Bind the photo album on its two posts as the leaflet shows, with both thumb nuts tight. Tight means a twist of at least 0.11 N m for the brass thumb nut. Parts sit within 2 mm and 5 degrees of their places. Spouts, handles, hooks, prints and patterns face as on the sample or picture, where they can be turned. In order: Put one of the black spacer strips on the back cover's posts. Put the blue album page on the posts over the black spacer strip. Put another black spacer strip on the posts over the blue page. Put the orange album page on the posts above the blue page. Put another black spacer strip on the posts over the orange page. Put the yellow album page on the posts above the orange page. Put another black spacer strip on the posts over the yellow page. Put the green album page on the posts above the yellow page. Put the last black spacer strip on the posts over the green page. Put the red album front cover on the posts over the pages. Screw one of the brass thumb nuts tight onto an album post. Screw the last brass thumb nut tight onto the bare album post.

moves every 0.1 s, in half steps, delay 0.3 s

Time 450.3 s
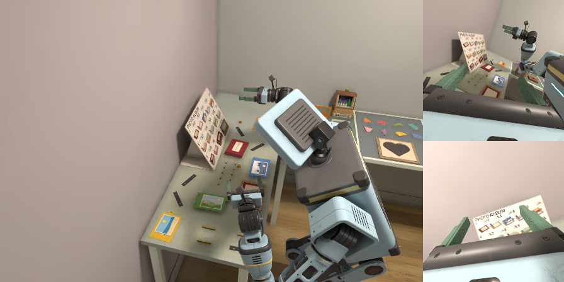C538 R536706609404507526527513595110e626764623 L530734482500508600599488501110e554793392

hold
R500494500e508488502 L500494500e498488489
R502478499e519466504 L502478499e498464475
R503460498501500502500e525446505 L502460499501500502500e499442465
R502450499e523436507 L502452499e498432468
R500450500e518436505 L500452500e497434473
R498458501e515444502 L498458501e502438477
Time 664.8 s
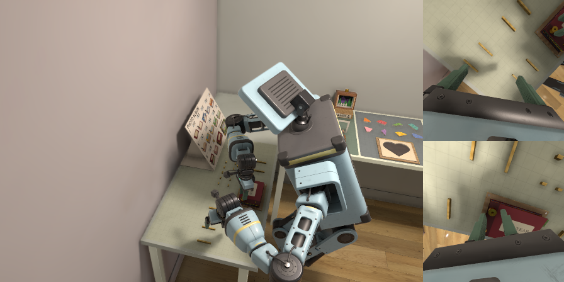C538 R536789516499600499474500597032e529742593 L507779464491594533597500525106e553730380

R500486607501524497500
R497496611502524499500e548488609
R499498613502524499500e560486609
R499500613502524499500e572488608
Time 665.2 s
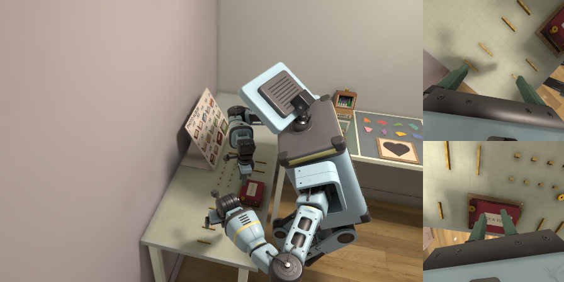C538 R536782535500600499491501600032e535739612 L507779464491594533597500525106e553730380

R499504610500522500500
R500510607500524500500
R499518603502522499500
R500532581502520499500
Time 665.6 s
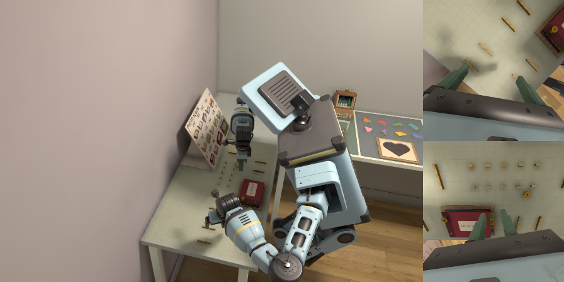C538 R535783560500600499509501600032e550736636 L507779464491594533597500525106e553730380

R501542557502516499500
R499538529500510500500
R499528510500506500500
R498518501
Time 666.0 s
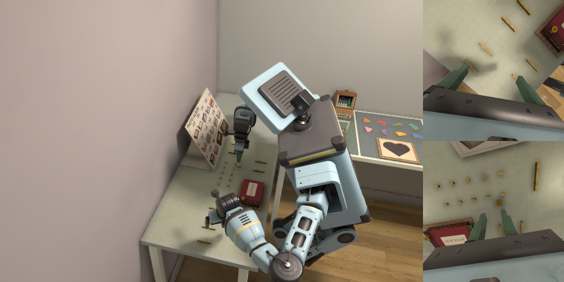C538 R535789577500600500524500597032e567737648 L507779464491594533597500525106e553730380

R498510501
R500504500
hold
hold
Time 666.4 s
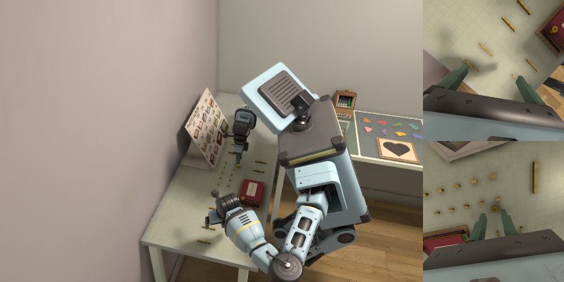C538 R535793579500600499526500596032e568738649 L507779464491594533597500525106e553730380

R500500500
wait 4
R500502500
R501508502
R501512502
R501512502501500502500
R501510502
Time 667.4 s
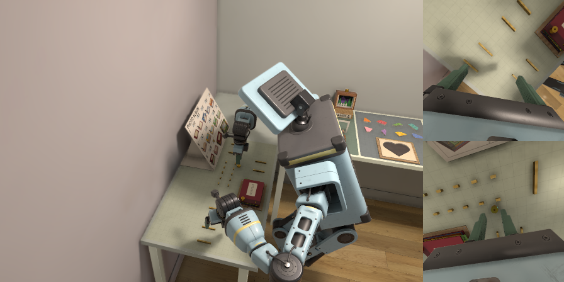C538 R535794579500600500526500596032e569739649 L507779464491594533597500525106e553730380

R502510499
R500512500
R500512500
R501512502
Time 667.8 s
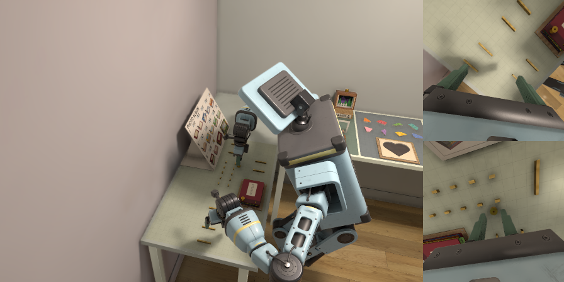C538 R536797579500600500526500596032e569740649 L507779464491594533597500525106e553730380

R501512502e499498498
R501512502
R500510500
R500510500
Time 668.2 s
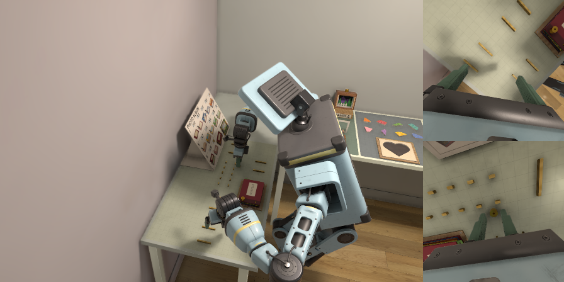C538 R536799579500600500526500596032e569741649 L507779464491594533597500525106e553730380

R500512500
R502512499
R500508500
R498506501
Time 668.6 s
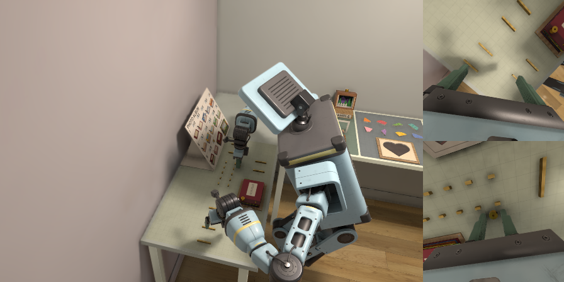C538 R536802579500600500526500596032e570741649 L507779464491594533597500525106e553730380

R500506500
R500506500
R500506500
R500508500
